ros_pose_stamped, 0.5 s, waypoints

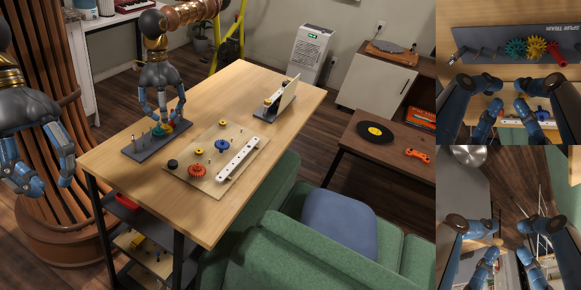R 612 -436 249, 54 -19 -82, 84 23 49, 49, tips 0 -35 179, 34 0 179, 0 34 179, -34 0 179. L 551 15 128, 21 -10 -97, -59 78 -21, 31, tips 0 26 179, 26 0 178, 0 -25 179, -25 1 178. Camera 1039 -658 703, -30 71 -64, 88 47 11
right_pose: {position: {x: 0.6119, y: -0.4364, z: 0.2487}, orientation: {x: 0.610, y: 0.733, z: 0.102, w: 0.282}}
right_gripper: {position: 0.0492}
right_thumb: {thumb_x: 0.0000, thumb_y: -0.0346, thumb_z: 0.1792}
right_index: {index_x: 0.0338, index_y: -0.0001, index_z: 0.1790}
right_middle: {middle_x: 0.0000, middle_y: 0.0342, middle_z: 0.1790}
right_ring: {ring_x: -0.0342, ring_y: -0.0001, ring_z: 0.1790}
left_pose: {position: {x: 0.5505, y: 0.0150, z: 0.1281}, orientation: {x: -0.323, y: 0.939, z: -0.082, w: 0.084}}
left_gripper: {position: 0.0314}
left_thumb: {thumb_x: 0.0000, thumb_y: 0.0259, thumb_z: 0.1785}
left_index: {index_x: 0.0257, index_y: 0.0004, index_z: 0.1783}
left_middle: {middle_x: 0.0002, middle_y: -0.0252, middle_z: 0.1788}
left_ring: {ring_x: -0.0250, ring_y: 0.0005, ring_z: 0.1782}

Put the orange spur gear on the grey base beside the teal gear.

right_pose: {position: {x: 0.6124, y: -0.4364, z: 0.2483}, orientation: {x: 0.610, y: 0.733, z: 0.102, w: 0.282}}
right_gripper: {position: 0.0489}
right_thumb: {thumb_x: 0.0000, thumb_y: -0.0345, thumb_z: 0.1792}
right_index: {index_x: 0.0343, index_y: -0.0001, index_z: 0.1794}
right_middle: {middle_x: 0.0000, middle_y: 0.0343, middle_z: 0.1794}
right_ring: {ring_x: -0.0343, ring_y: -0.0001, ring_z: 0.1794}
left_pose: {position: {x: 0.6781, y: -0.0381, z: 0.1255}, orientation: {x: -0.340, y: 0.928, z: -0.106, w: 0.111}}
left_gripper: {position: 0.0317}
left_thumb: {thumb_x: 0.0000, thumb_y: 0.0259, thumb_z: 0.1783}
left_index: {index_x: 0.0260, index_y: 0.0004, index_z: 0.1782}
left_middle: {middle_x: 0.0002, middle_y: -0.0256, middle_z: 0.1788}
left_ring: {ring_x: -0.0255, ring_y: 0.0005, ring_z: 0.1782}
